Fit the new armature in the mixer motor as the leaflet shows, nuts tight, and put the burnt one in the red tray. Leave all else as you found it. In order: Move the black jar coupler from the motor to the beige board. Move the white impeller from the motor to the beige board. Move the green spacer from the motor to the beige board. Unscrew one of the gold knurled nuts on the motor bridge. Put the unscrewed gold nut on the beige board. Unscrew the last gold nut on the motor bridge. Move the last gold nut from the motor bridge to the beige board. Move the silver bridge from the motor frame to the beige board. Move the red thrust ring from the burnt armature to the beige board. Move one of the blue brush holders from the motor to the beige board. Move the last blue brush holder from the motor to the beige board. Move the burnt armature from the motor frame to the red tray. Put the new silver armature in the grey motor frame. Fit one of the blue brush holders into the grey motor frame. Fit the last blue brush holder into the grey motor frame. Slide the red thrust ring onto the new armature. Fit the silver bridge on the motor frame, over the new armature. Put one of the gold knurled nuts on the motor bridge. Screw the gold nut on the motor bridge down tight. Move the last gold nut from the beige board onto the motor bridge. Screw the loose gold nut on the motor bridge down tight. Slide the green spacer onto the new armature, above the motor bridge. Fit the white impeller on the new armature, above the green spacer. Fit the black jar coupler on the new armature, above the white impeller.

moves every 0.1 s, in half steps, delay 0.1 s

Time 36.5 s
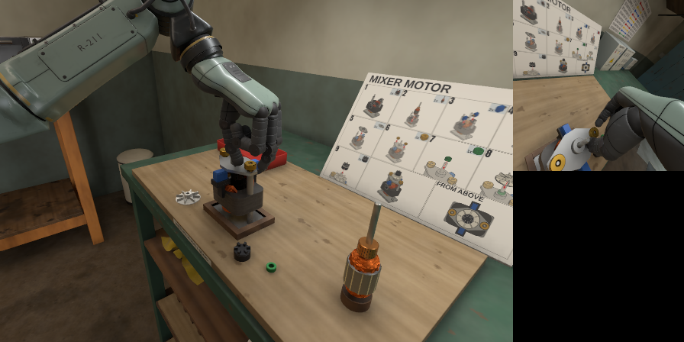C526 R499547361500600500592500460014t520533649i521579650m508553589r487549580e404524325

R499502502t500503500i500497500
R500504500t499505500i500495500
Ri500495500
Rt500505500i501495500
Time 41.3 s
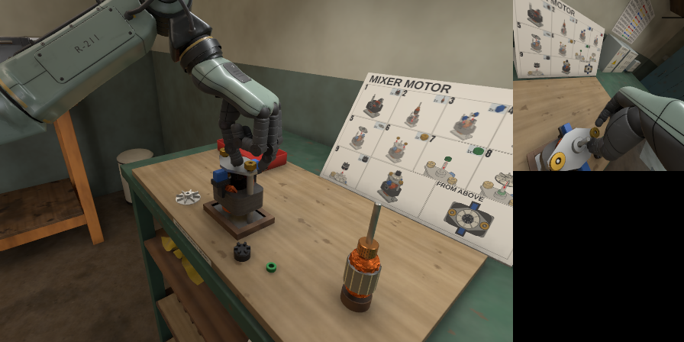C526 R499547362500600501592500461014t519533649i521579650m508552589r487548580e404524325

hold
R500502500t500502500
R500504500t500505500i500497500
Rt500506500i500496500
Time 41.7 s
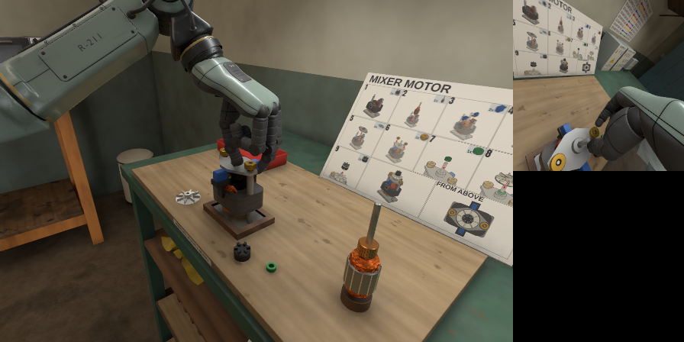C526 R499547361500600500592500461013t520534649i521579650m508552589r487548580e404524325

Rt500505500
R500500500t500505500i500496500
R500500500500496500500t500500499i501496500
R502500501500470500500t500502499i500499500
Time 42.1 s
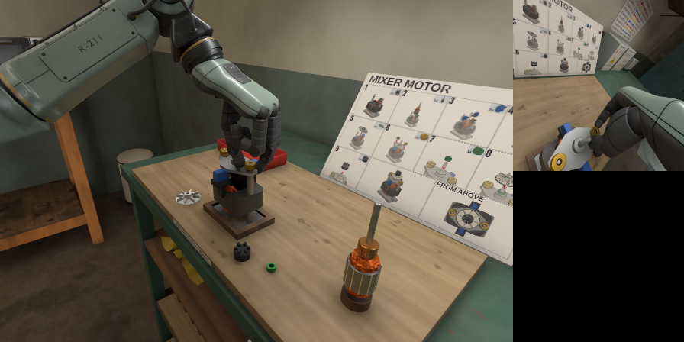C526 R499547361500600500592500461007t520538649i521575650m508552589r487548580e404524325

R502500501500442500500t501507498i501495498m500500499r500500499
R501500498500430500500t501514497i501490497m500500496r500500496
R501500498501428498500t501517495i502487496
R501500498503430499500m500500496r500500496
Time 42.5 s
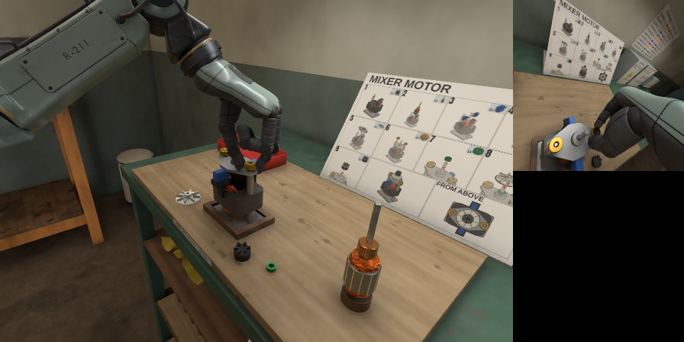C526 R499547362500600499600500504005t521540649i521574650m508553587r487548577e401527318

R503500499502430501500i502487496m500500496r500500497
R504500499502428501500m500500496r500500497
R504498499502428501500m500500496r500501497
R502498501502428501500m500500496r500501497
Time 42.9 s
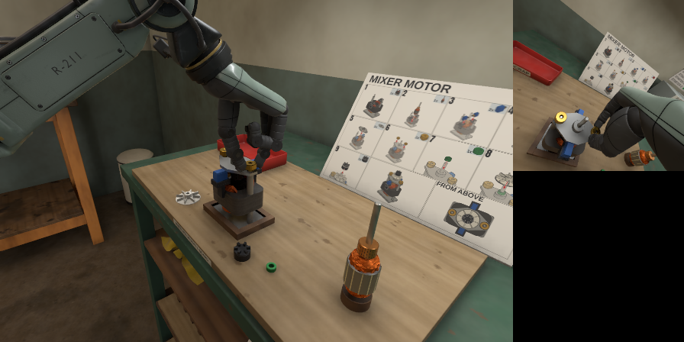C526 R499547362500600499583500556004t521540648i521573650m508553582r487548573e405526314

R502500501502426501500
R504500501502424501500t499515496m500500497r500501497
R504500501502420501500m500501497
R503500503500418500500
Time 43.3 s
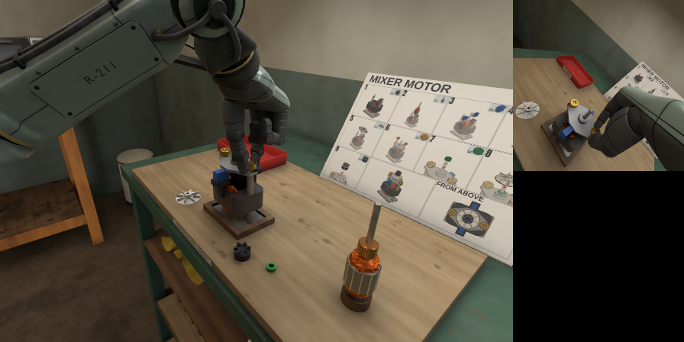C526 R499548362501600500539500592004t521540649i521573650m508553578r487550569e416521312

R503500503499422502500t499516495m500501498r500501498
R501500503501428503500
R501498503501454503500
hold
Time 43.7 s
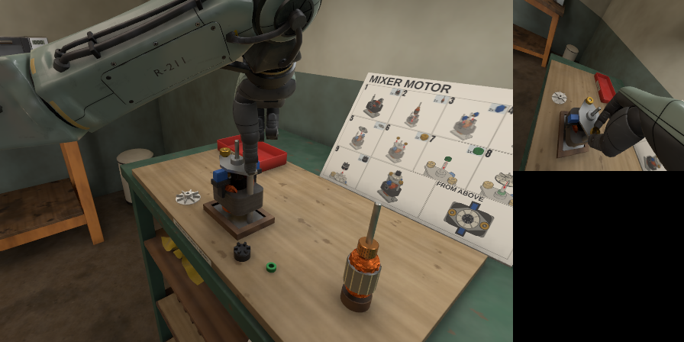C526 R499547362501600500484500599005t521540649i521573650m508554576r487551567e429513314

hold
R501500503500498500500t499513496i502490497
R501500503500494500500t500505499i501496499
Rt500499500i500501500
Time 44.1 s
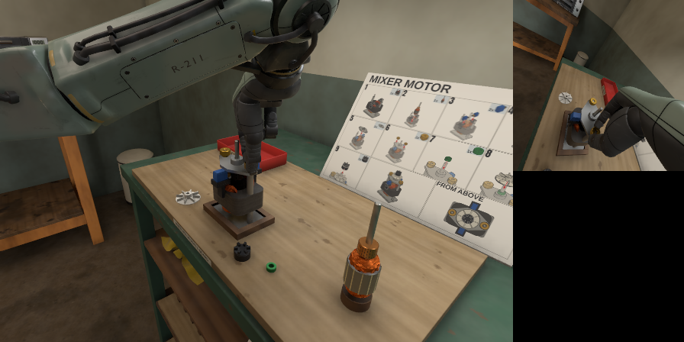C526 R499547362500600500480500598005t521540649i521573650m508554576r487551567e430512314

R501498503500502500500
R501498503500530500500t499499500
R500500500500560500500i500501500
R499500497500576500500t500499500i500503500
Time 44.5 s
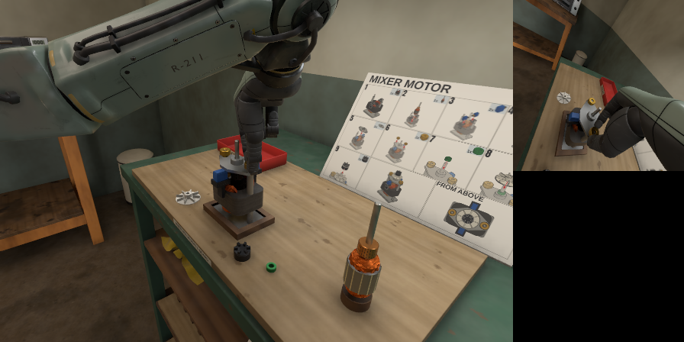C526 R500547362500600500495500600009t521537649i521574650m508554576r487551567e424516313

R496500499500582500500t500497499i499504500
R497500501500582500500t501497499
R500500500500580500500t500497500m500500502r500499504
R498500499498576499500t499498500m500498508r500499506
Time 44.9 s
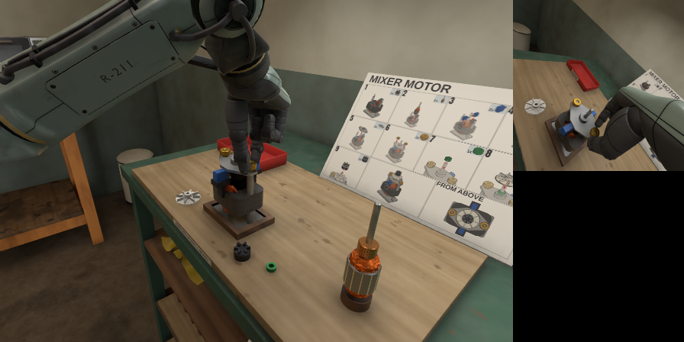C526 R499547362499600500554500584013t521534648i520578650m508554576r487551567e410524313

R498502499498574499500t499499500m500499506r500499508
R498500499499572497500t499500500m500499509r500499507
R500500500499572497500r500499506
R498500499498572499500m500500506r500499504
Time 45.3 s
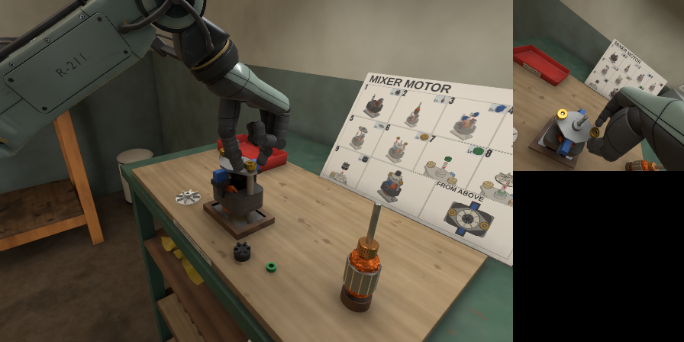C526 R499547361500600500591500542014t520533649i520579650m508552585r487549576e402527315

R500500500498574499500
R500500500498574499500
R497500501498572499500
R497500501498570499500
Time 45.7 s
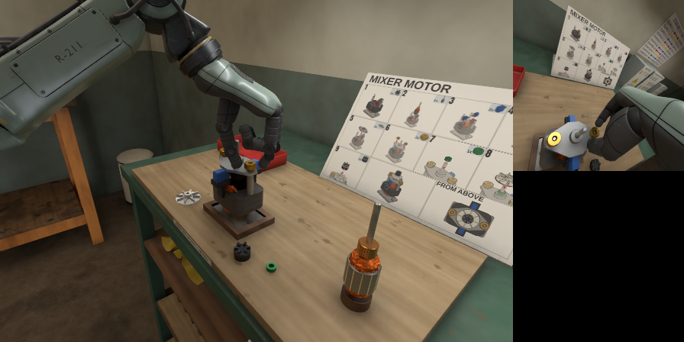C526 R499547361500600501599500487014t520533649i520579650m508552589r487549579e402526321

R499500502497546501500
R500500500497516501500
hold
hold
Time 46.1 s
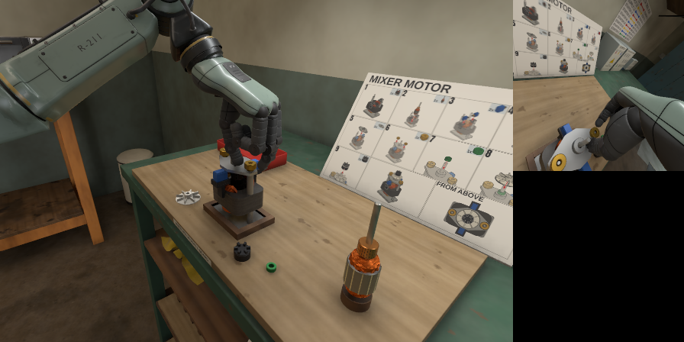C526 R499547361500600500592500460014t520533649i520579650m508552589r487549579e404524325

R499500502t499502500
R499504502t499505500i500496500
Rt500505500
R500500500t500505500
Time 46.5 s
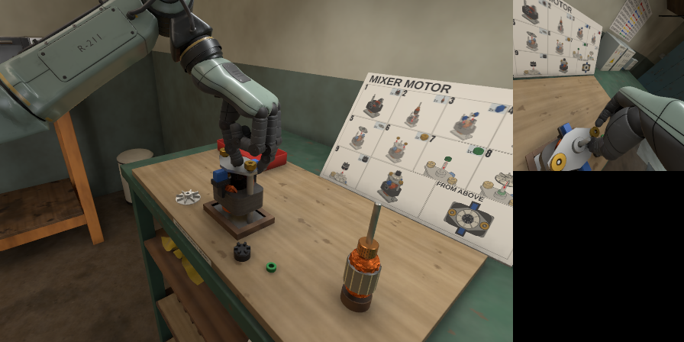C526 R499547361500600500592500461010t519536649i521577650m508552589r487549579e404524325

Rt500505500i500496500
R500500500500494500500t500505500
R502500501500468500500t500501500i500499500
R503500499502442501500t501506498i501495498m500500499r500500499
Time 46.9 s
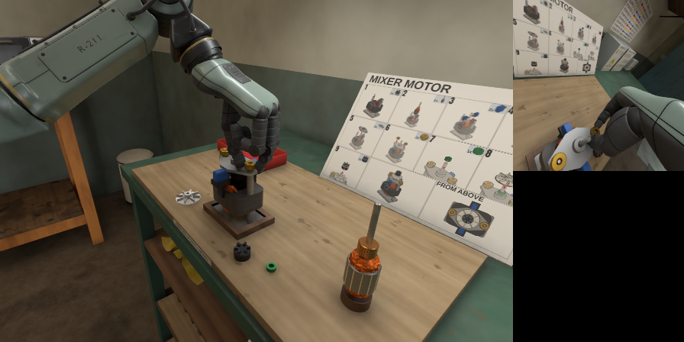C526 R499547362500600500594500466006t519539649i521575650m508553589r487549579e403525323

R501500498502432501500t501512496i502489496m500500496r500500496
R501500498500430500500t501516494i502486495
R503500499501428498500t501515495m500500496r500500496
R502500501503428499500t501515495i502486496m500500496r500500497
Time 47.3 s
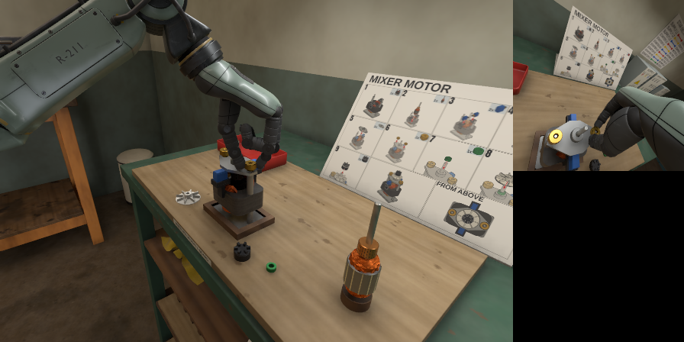C526 R499548361500600499598500517004t520540648i521573649m508553585r487549576e401527316

R502498501502428501500i502487496m500500496r500500497
R502498501502428501500m500500496r500501497
R502500501502428501500
R502500501502426501500m500500496r500501497
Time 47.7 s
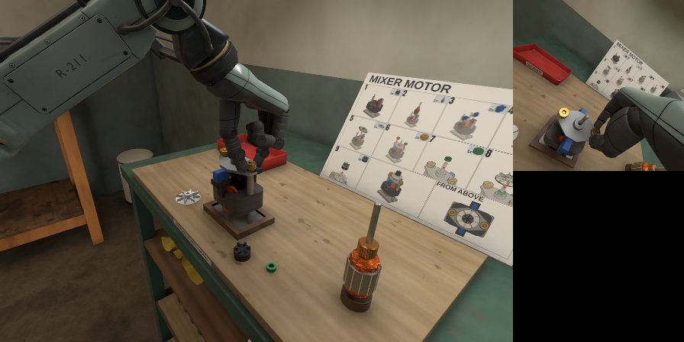C526 R499548362500600499574500567004t519540648i521573649m508553580r487549572e407525313

R502498501502424501500
R502500501501422503500m500501497r500501497
R503500503499420502500
R501498503500420500500
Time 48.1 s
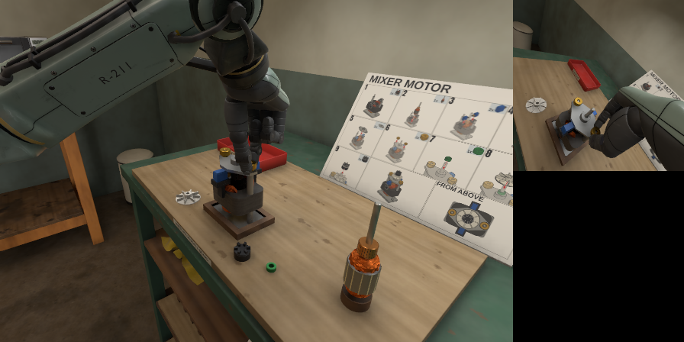C526 R499548362500600500524500597005t519540648i521573649m509554577r487550569e420519313

R501498503502428501500m500500499r500501499
R501498503501456503500
hold
R499498502499498502500
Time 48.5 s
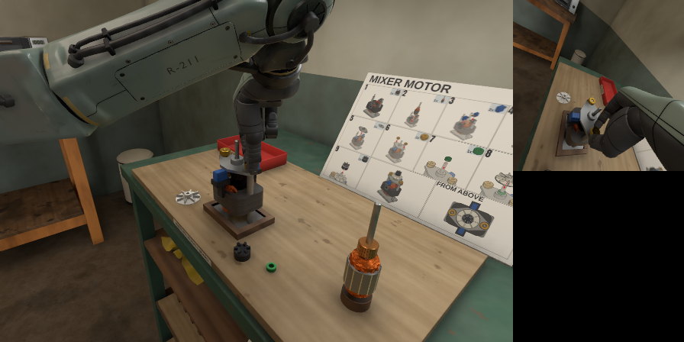C526 R499547362500600500482500598005t520540648i521573649m509554576r487551567e429513314

hold
Rt501513496i502490497
R501498503500496500500t501505499i501496499
R501498503500494500500t500499500i500501500
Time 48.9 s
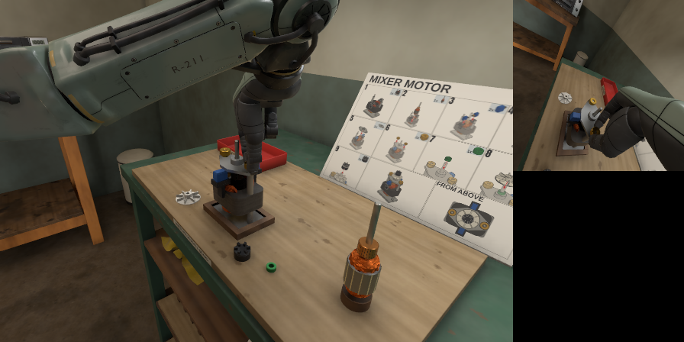C526 R499547362500600500481500598005t520539648i521573649m509554576r487551567e429512314

R499498502500496500500
R499498502500502500500
R500500500500528500500t500500499i500501500
R500500500498558499500t500499500i499503500
